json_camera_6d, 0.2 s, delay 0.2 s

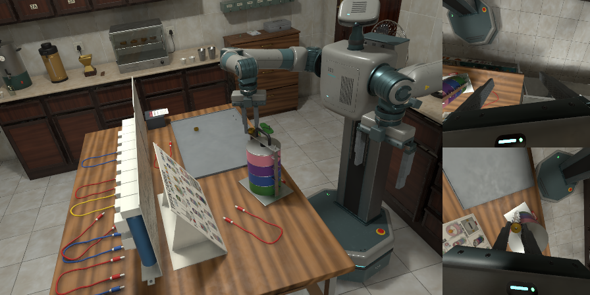R 123 -72 1325, 11 84 54, 98 0 -22, 31. L 454 69 939, 11 84 54, 49 42 -76, 128. Base. Camera 915, -11 -84 -53
{"right": {"position": [0.123, -0.072, 1.325], "rotation": [0.182, -0.548, 0.817, 0.977, 0.004, -0.215], "gripper": 0.031}, "left": {"position": [0.454, 0.069, 0.939], "rotation": [0.862, -0.349, 0.368, 0.495, 0.421, -0.760], "gripper": 0.128}, "base": [0.000, 0.000, 0.000]}

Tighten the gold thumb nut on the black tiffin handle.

{"right": {"position": [0.124, -0.072, 1.325], "rotation": [0.195, -0.548, 0.813, 0.974, 0.011, -0.226], "gripper": 0.000}, "left": {"position": [0.454, 0.069, 0.939], "rotation": [0.862, -0.348, 0.368, 0.495, 0.420, -0.761], "gripper": 0.128}, "base": [0.000, 0.000, 0.000]}
